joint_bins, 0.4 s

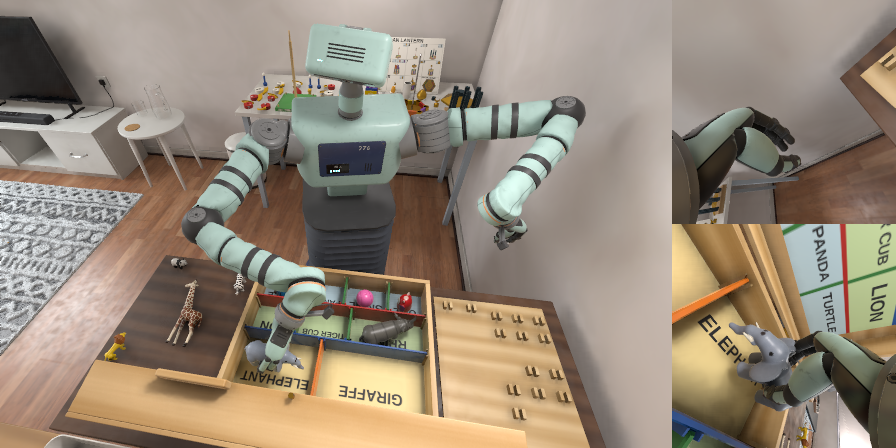R joints 80 47 -71 92 84 -126 115, 586 -228 103, -16 -43 -89, 94 -35 -1, 31, tips 13 16 104, 20 58 105, 5 61 105. L joints 111 95 -113 131 -141 131 -82, 333 404 160, -25 -3 -97, 13 -99 0, 15, tips 13 -25 104, 20 -53 105, 5 -53 105. Torso joints 194. Base. Camera 881 -86 818, -70 4 -71, 6 100 -1

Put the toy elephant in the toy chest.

115 119 124 117 104 144 122 53 128 128 128 128 128 128 128 128 128 128 128 128 128 128 128 128 48 128 128 128 128 128 128 128 128 128 128 128 128 128
